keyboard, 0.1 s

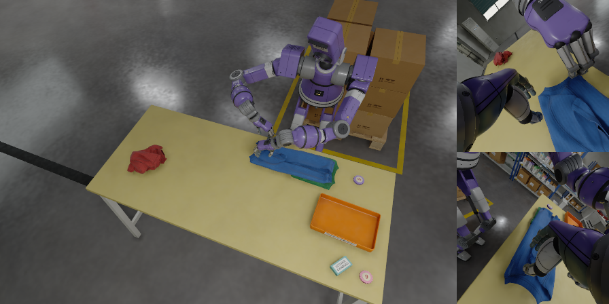R 141 1320 1101, 0 100 0, 93 0 -37, 41, tips 15 19 124, 21 75 125, 4 75 125, -13 76 122. L 131 1320 962, 1 100 0, 93 -1 -37, 42, tips 15 -19 124, 21 -75 125, 4 -75 125, -12 -75 122. Base. Camera 1432, -4 80 60, 100 5 0

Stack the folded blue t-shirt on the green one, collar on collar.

R> a2 f11 w1 L> a9 f11 w4
